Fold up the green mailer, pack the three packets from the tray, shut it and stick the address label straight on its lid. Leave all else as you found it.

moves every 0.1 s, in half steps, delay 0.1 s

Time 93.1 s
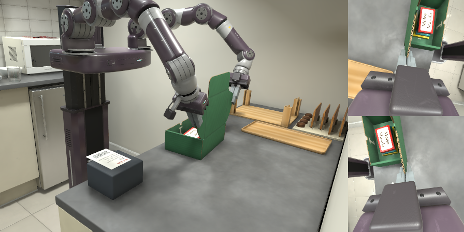C518 R524573450529582549585501448006e468481458 L568572521470582451414499552006e535481567

R493508511500514502500 L488506499502484500500
R488508518500530500500 L479506501500468500500
R482508525500548500500 L469506503500452500500
R478506532502562502500 L462506504502440502500
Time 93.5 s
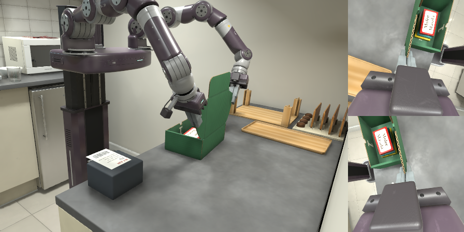C518 R523573451535582546579500439006e467477458 L567572522476582448409500541006e534476568

R479506536502568502500 L457504500502434502500
R481506539500568502500 L458504497502432500500
R485506540500570502500 L460504495504430501500
R487506540502570502500 L459504493503430503500
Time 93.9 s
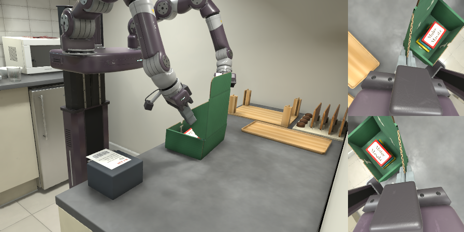C518 R519573458554582521536501407006e464462467 L559572522506582442401500489006e526462566

R489506541500570502500 L459504489502430500500
R493506539498568500500e525490571 L462504487498432498500e450488448
R497508542499568496500e532500575 L462506485497434495500
R499512541498566489500e542514577 L463510481491438494500
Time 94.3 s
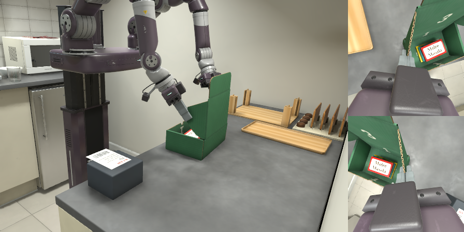C518 R518573465558581495492500400005e467459477 L553573520532581451416501446002e518459559

R498516536494560482500e541530579 L463514481486444489500e455526428
R497520532491550477500 L468516487483452484500
R492524525488536471500 L473520494480466479500
R487526520485522468500 L477522501478480472500
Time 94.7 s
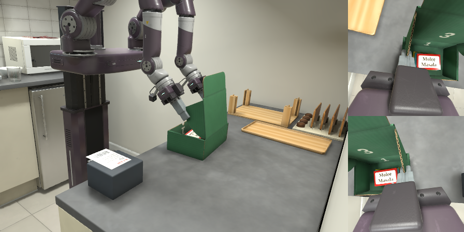C518 R517576472560571463448500415002e477468497 L546576517561571464449500414002e506468541

R485530513481508465500 L480526506479492466500
R485530511479500465500 L484526509479500465500
R484530507479496466500 L486526509482504463500
R485526503480494473500 L490524508485506466500
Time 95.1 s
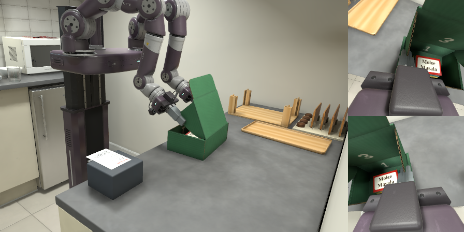C518 R515582475572551452444503418002e481484502 L542581518575551458453497412002e504483536

R487520501482494480500 L492518508490506473500
R491514502487496485500 L494510507492504482500
R493506503492498492500 L495504503496502491500
hold
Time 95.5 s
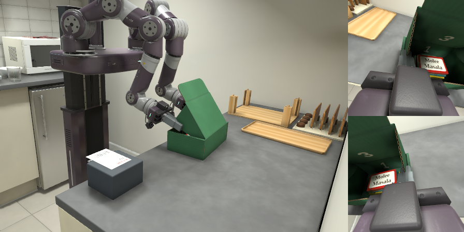C518 R513586475581532450447501415002e482500502 L541585520581532452449499414002e503500535

hold
hold
L498498502500502500515
hold
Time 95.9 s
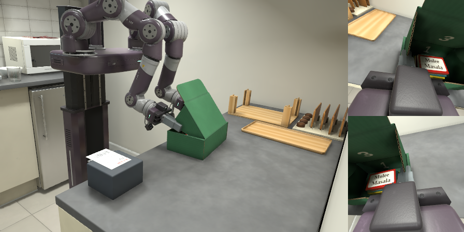C518 R513586475581531450447500415002e481501503 L541586520581531451449499414016e503501535

hold
R500498502500500498500
L488500509
L463502528
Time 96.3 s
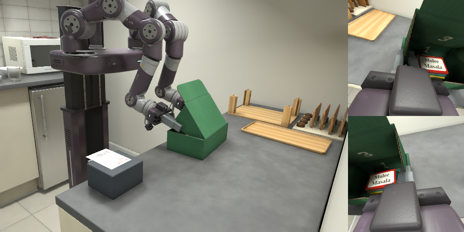C518 R513587475581531450447500415002e482501503 L540586520581531451448499414017e503501535

L464494549504506499500
L501476568510516500500
L533452561519532504510
L541428536529550507500
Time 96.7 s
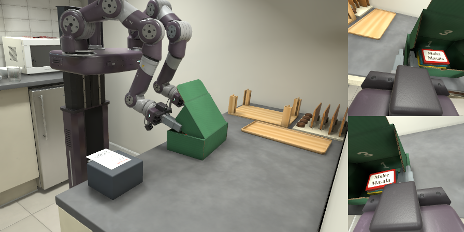C518 R512586475581531450448500415002e482502503 L538583531577535446442503419017e508501542

R500498502 L533410510536564504509
L523402497540572505500
L518402492542574505509
L515408489544572506500
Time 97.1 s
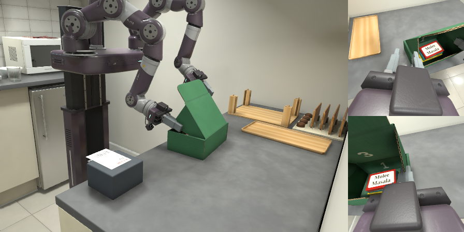C518 R513587475581531450447500415002e482502503 L545565532546554429412517456045e523469570

L515420481544570506513
L514438464542566505500
L512452447540562503512
L506458428538560503500
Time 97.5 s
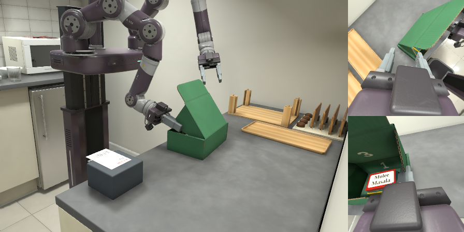C518 R513587475581531450447500415002e482501503 L547549524505578438403517515070e513443573

L495464413534556504503
L480478409526542502500
L467490410518526502500
L461494411512516501500
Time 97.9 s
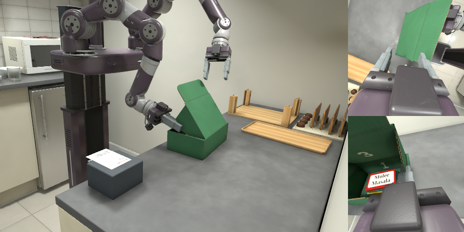C518 R513587475581531450447500415002e482501503 L544544505486589457412509547073e510445559

L461496419508512502500
L474500451
L491504484500502500503
hold
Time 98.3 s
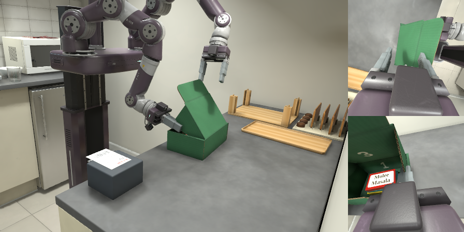C518 R513587475581531450447500415002e482501503 L539544494483591461415507552073e508448552

L499500504498500500500
hold
hold
hold
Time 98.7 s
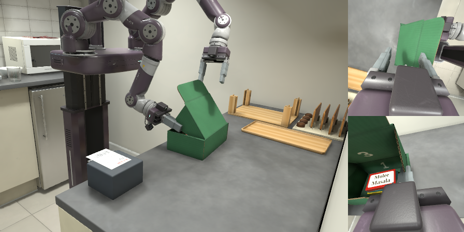C518 R513587475581531450447500415002e482502503 L539545494483590461415507552076e508448552

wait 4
L496498501
hold
L498498502
hold
L498498502
L485510511500502500500
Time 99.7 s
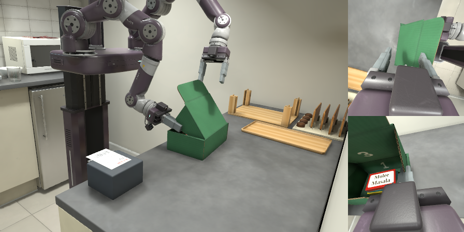C518 R513587475581531450447500415002e482502503 L539545494483590461415507552076e508448552

L464532523
L457544527502502502500
L464542523503502505496
L474544517505500505500
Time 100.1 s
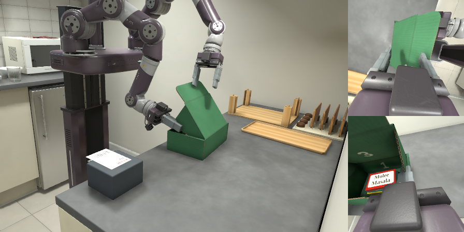C518 R513587475581531450447500415002e482502503 L533551498482590461416506554076e508448552

L478550514505500505496
L483552512503500505500
L483550511503500505497
L488548508505500505500
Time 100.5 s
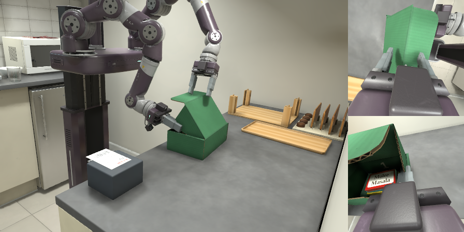C518 R513587475581530450447500415002e481503503 L529562501478591464415500553065e511454549

L500546500503502505500
L508534492497502495500
L508520492488500483491
L508510494483500474500
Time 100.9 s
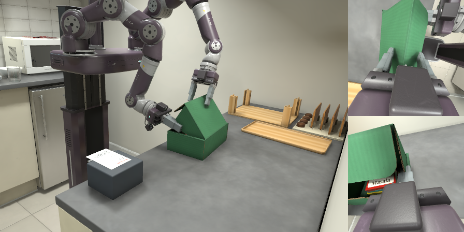C518 R513587475581531450447500415002e482502503 L530569500480590462416504554057e513458547

L505510497484500472500
L504506499488500479500
hold
hold
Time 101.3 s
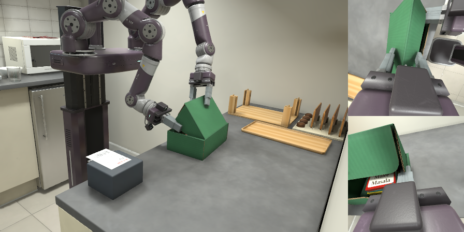C518 R513587475581532450447500415002e482501503 L531570500492589455418520553057e511457548

L500500498500500498492
hold
L498500500
L498500502498500500497
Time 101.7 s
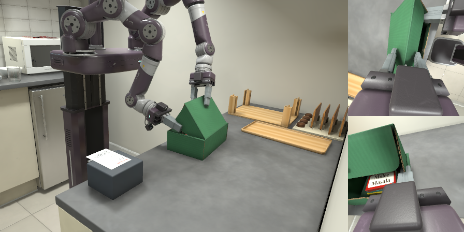C518 R513587475581531450447500415002e482502503 L531570500493589455418520553050e511457548

hold
hold
R498496500500500498515
hold
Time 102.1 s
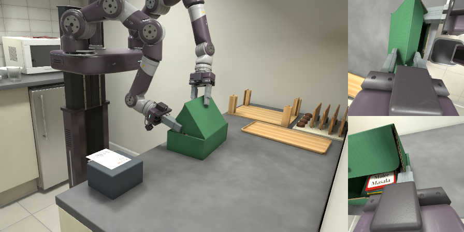C518 R513587475581531450448500415010e481502503 L531570500493589454418521553048e511457548

R498498502
hold
hold
R479500510
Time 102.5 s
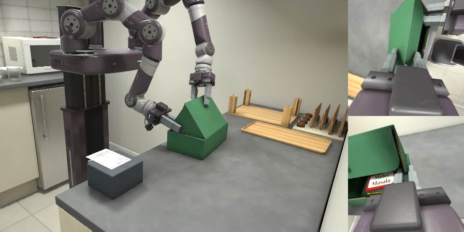C518 R513586475581530450448501415017e481502503 L531570500493589454418521553048e511457548

R448502523498500502500
R430496500488496506500
R433484452473488510500
R436474420455480516500 L494504501498500498500
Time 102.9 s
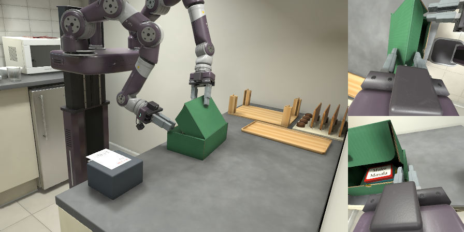C518 R501585474582530451451490413017e479505497 L531570500493588454418521553048e511457548

R434470413437474523500e413502326 L490510500494500490500e498506500
R428474420426470526500e369496337 L483520504488500481500e498506500
R444482448447478519500 L484518507489500483500
R473492482476490507500
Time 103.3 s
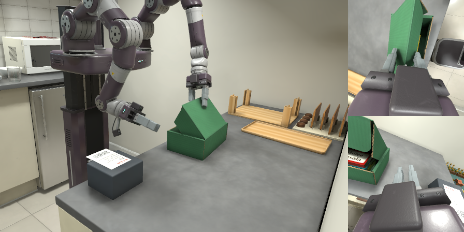C518 R488581459586523455472448420017e457504466 L529573500502586448420533551048e510459548

L497502503498500498500
R503498503 L501502504
hold
hold
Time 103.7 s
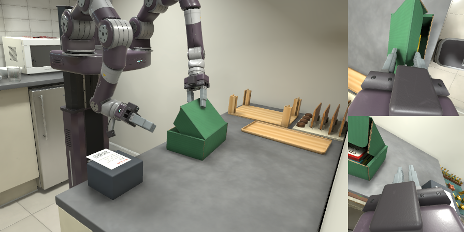C518 R487580458586522455473445421017e456505465 L529573501503585448421534551047e510459548

hold
L498498502
hold
hold
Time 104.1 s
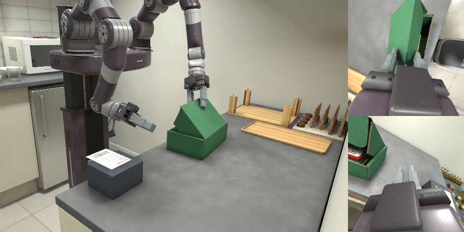C518 R487580458586522455473445421017e456505465 L529573501503585448421534551048e510459548

hold
hold
R457488480479494510506 L493510503492498490500
R417476459461486518512 L489524504485496478500
R395472449452484520500 L484530507484496472500
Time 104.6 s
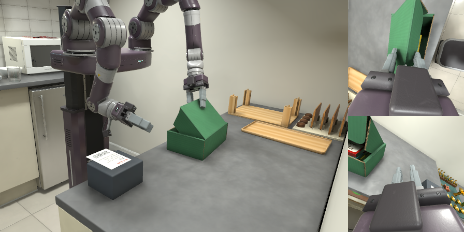C518 R482579456587522455478437426029e451504461 L528575501507583444422539549047e509460548

R395476449452484520506 L484530507484498472500
R398492452452482522500 L490532510486500472500
R402510455452482522505 L491530510488500479500
R405532456452484520500 L484522515506500510500
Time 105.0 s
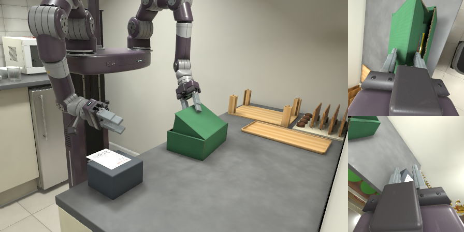C518 R459576444589520459499411454040e404499447 L525582502525572435432561542048e507471546

R407548456454486520505 L476514517524500540521
R411558459458486521500 L474506517533500555500
R420558463463488518500 L478504517533500553524
R452536477477492511500 L486512517526500537500
